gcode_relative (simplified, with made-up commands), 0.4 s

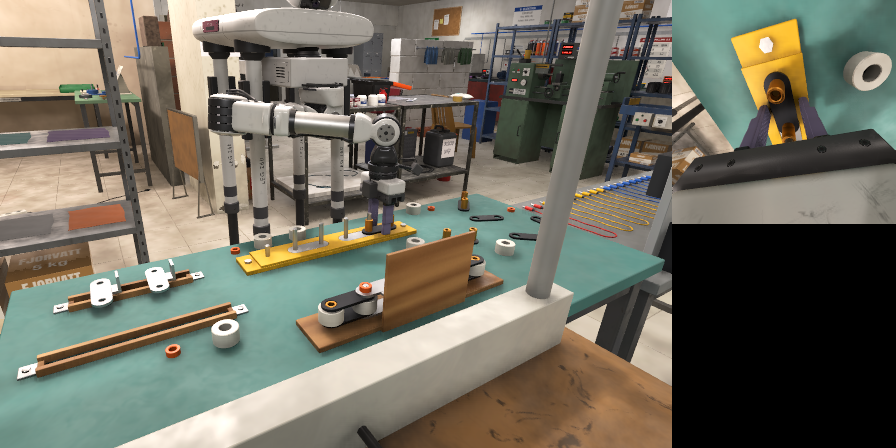R 625 -89 27, 0 -1 -100, 100 -9 0, 41. Base. Camera 1289 -702 399, -75 54 -38, 58 81 2

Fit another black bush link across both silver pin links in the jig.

G91 G1 X-0.8 Y0.2 Z7.1 A0.0 B0.0 C0.0 S46.8
